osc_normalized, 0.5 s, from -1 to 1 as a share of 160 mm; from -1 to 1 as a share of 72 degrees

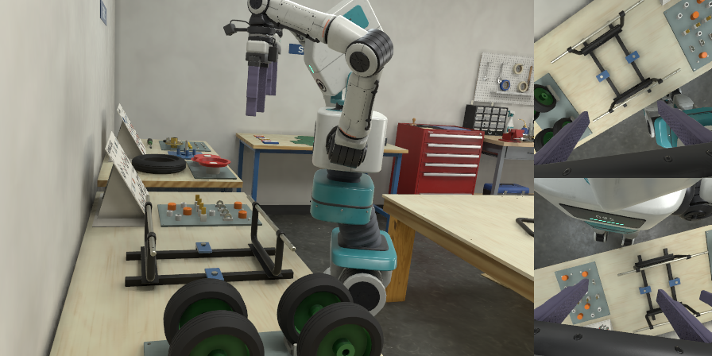R 298 66 478, -4 5 -100, -1 100 5, 128. L 296 326 440, 0 0 -100, 0 -100 0, 128. Base. Camera 105 1524 533, 12 -97 -22, -99 -14 8

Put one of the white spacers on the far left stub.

[-0.017, 0.232, -0.055, 0.306, 0.217, 0.052, -1.00, 0.000, 0.000, 0.000, 0.000, 0.000, 0.000, -1.00, 0.000, 0.000, 0.000]
